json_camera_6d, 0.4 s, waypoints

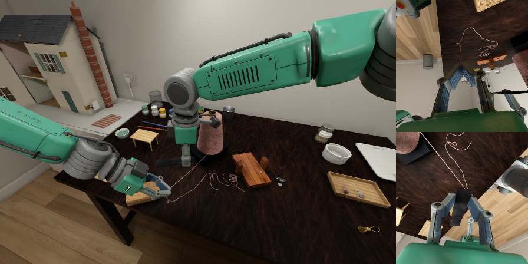R -35 78 475, -3 81 59, 5 59 -80, 27. L -92 172 455, 73 53 44, -6 -60 80, 0. Base. Camera 514, 0 -80 -60
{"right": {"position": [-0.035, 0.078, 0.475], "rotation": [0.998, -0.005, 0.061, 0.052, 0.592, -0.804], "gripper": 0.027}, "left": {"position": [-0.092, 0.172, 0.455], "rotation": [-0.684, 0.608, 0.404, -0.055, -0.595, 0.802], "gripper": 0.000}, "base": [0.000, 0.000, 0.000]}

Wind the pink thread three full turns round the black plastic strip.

{"right": {"position": [-0.035, 0.078, 0.475], "rotation": [0.998, -0.005, 0.061, 0.052, 0.592, -0.804], "gripper": 0.018}, "left": {"position": [-0.094, 0.155, 0.445], "rotation": [-0.684, 0.608, 0.403, -0.055, -0.594, 0.802], "gripper": 0.000}, "base": [0.000, 0.000, 0.000]}
